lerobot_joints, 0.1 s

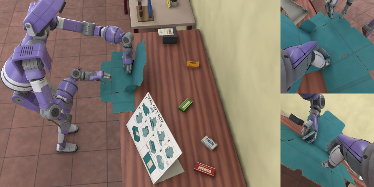R joints 31 31 -55 126 -43 -66 68, 443 -58 842, 57 2 -82, 82 5 57, 40, tips 15 19 124, 21 74 125, 4 74 125, -12 75 122. L joints 86 15 -53 51 69 -86 -61, 572 103 815, -11 31 -94, -2 95 32, 18, tips 18 -53 117, 22 -71 129, 5 -102 124, -13 -107 121. Torso joints 426. Base. Camera 593 -1410 2399, 3 62 -79, 100 -8 -2
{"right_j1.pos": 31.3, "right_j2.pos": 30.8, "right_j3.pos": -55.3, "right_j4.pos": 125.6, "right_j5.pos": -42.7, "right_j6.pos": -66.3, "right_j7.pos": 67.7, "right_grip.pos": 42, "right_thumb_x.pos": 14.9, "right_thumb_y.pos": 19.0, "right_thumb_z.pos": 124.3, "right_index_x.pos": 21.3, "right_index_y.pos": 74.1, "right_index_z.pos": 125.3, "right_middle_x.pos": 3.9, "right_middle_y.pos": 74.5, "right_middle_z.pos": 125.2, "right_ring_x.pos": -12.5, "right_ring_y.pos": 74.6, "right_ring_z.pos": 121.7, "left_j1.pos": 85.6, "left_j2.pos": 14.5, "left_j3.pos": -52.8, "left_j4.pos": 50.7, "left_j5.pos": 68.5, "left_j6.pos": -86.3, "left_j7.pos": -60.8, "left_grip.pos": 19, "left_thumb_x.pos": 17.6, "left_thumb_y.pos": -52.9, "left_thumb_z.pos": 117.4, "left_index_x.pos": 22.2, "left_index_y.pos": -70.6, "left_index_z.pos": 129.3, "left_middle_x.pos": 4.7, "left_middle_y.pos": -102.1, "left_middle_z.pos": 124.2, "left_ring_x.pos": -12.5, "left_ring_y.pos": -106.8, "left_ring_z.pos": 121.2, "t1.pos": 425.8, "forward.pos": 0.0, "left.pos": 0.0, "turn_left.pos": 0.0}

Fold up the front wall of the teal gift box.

{"right_j1.pos": 25.2, "right_j2.pos": 22.8, "right_j3.pos": -61.5, "right_j4.pos": 122.4, "right_j5.pos": -63.1, "right_j6.pos": -72.4, "right_j7.pos": 73.1, "right_grip.pos": 42, "right_thumb_x.pos": 15.1, "right_thumb_y.pos": 18.3, "right_thumb_z.pos": 124.5, "right_index_x.pos": 20.9, "right_index_y.pos": 74.0, "right_index_z.pos": 125.3, "right_middle_x.pos": 3.9, "right_middle_y.pos": 74.4, "right_middle_z.pos": 125.2, "right_ring_x.pos": -12.5, "right_ring_y.pos": 74.6, "right_ring_z.pos": 121.7, "left_j1.pos": 85.8, "left_j2.pos": 13.4, "left_j3.pos": -54.0, "left_j4.pos": 48.3, "left_j5.pos": 67.4, "left_j6.pos": -86.3, "left_j7.pos": -61.2, "left_grip.pos": 4, "left_thumb_x.pos": 17.6, "left_thumb_y.pos": -60.2, "left_thumb_z.pos": 113.2, "left_index_x.pos": 22.0, "left_index_y.pos": -64.7, "left_index_z.pos": 129.3, "left_middle_x.pos": 4.1, "left_middle_y.pos": -106.2, "left_middle_z.pos": 125.3, "left_ring_x.pos": -12.6, "left_ring_y.pos": -107.2, "left_ring_z.pos": 121.1, "t1.pos": 425.3, "forward.pos": 0.0, "left.pos": 0.0, "turn_left.pos": 0.0}
